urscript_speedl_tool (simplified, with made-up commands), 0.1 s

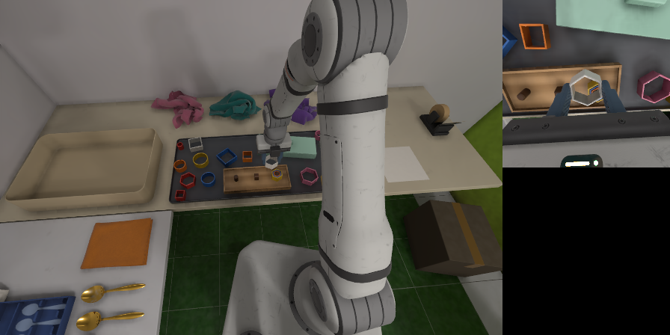R 74 670 483, 0 100 1, 99 0 11, 45. Camera 1559, 0 83 56, 100 0 0

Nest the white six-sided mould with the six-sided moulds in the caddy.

speedl(in_tool([-0.074, 0.042, 0.033, 0.00, 0.00, 0.00]), a=5)
rq_move(175)
